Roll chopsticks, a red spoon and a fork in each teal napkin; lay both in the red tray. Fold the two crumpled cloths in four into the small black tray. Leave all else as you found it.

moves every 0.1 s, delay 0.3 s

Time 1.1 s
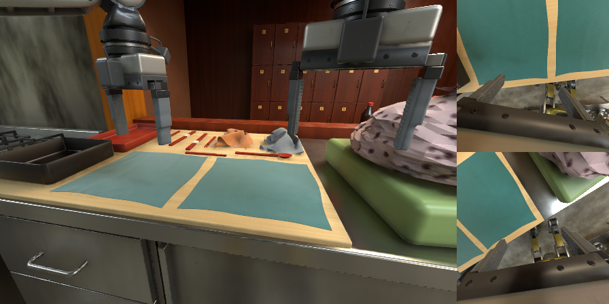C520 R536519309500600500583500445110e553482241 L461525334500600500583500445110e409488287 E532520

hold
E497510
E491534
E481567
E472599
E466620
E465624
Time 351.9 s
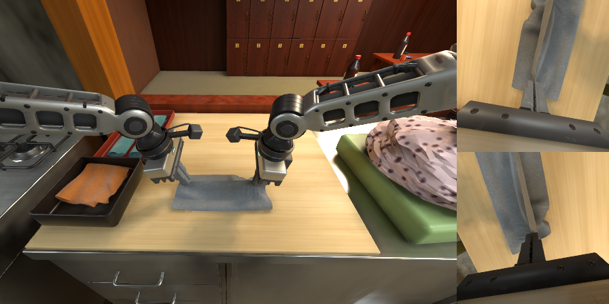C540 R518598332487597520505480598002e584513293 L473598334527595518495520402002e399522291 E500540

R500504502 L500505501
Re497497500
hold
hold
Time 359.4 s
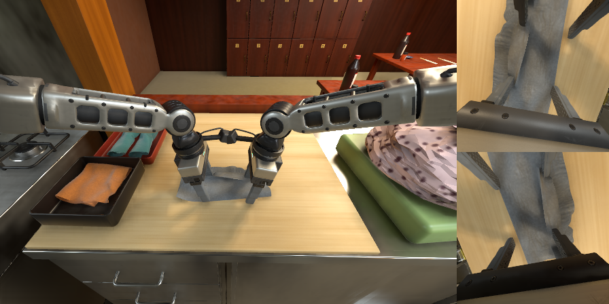C540 R513604333479598502505499600076e581522297 L486604335522597499495501400076e415526301 E500540

R503495500499501500504 L499495501499498500495
R505487500e503490497 L499487501499496501500
R506478500499502500500 L500480501500494502495
R508475498500503500500 L500478500500493503500
R509478498500503500500 L500483500500491503495
R511483498500504500500 L501490500500490502500e504488499
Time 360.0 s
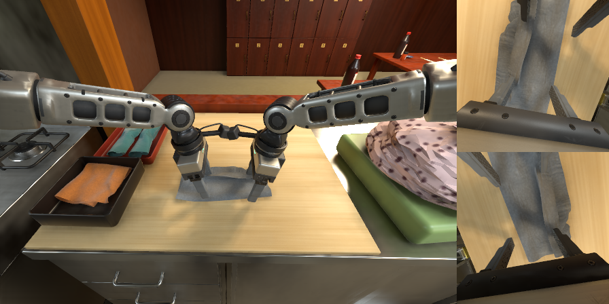C540 R515599332479598501506500600080e583518295 L486600335521598500500500400065e415523300 E500540

R512486497500505500500 L501494500499488502495
R514488496500506500500 L502494501499486503500
R515489496500506501500 L502495502499484503500
R516490496500507501500 L502495503499483503500
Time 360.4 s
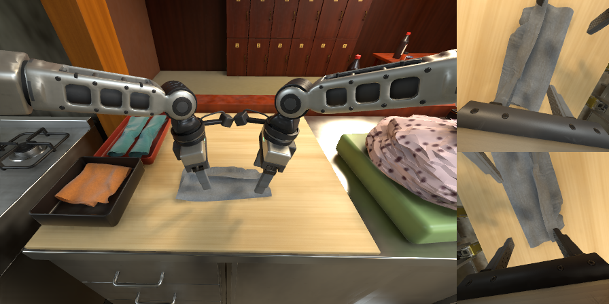C540 R520590331479598503514500599080e588514292 L486594335517599503518500402055e417518299 E500540

R517490495500508501500 L503496502499482503500
R518490494500508501500e516493486 L504496502499481503500e512491501
R519491494500508501500e516493485 L504497502499481502500e512491501
R518491494500508501500e516495485 L504497503499481502500
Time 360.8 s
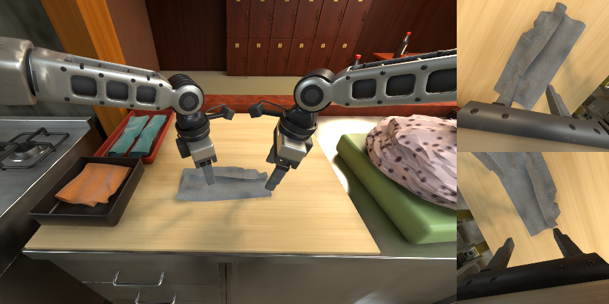C540 R527586329478597505523500597080e595512286 L487592335512599505540500408055e420515300 E500540

R517492495500507501500 L504498503498482502500
R516492495500507500500 L504499502498482502500
R516492494500507500500 L503500502499483501500
R515491494500506500500 L504500501499484501500
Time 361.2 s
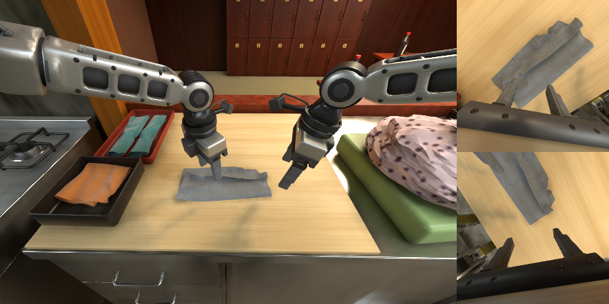C540 R535582326477597509535500594080e602510280 L489591337506600505566500425055e426512300 E500540

R515491492500506500500 L504501501498483501500
R515491492500507500500 L505502501498482501500
R515491491499507500500 L505502501498481501500e512497501
R515491490499507500500 L505502502499481501500
